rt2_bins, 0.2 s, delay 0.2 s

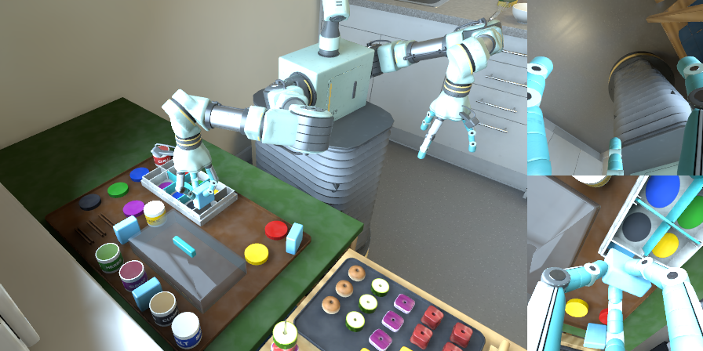R 126 -586 886, 0 0 -100, -16 99 -1, 24, tips 0 -18 146, 18 10 146, -18 11 146. L 452 -12 946, 0 0 -100, 0 -100 0, 142, tips 0 82 147, 71 -41 147, -71 -41 147. Base. Camera 821 -921 1547, -60 48 -63, 64 77 -2

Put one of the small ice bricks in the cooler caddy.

0 128 127 125 132 128 126 239 128 128 128 128 128 128 128 128 128 128 128 128 128 128 128 0 128 128 128 128 128 128 128 128 128 128 128 128
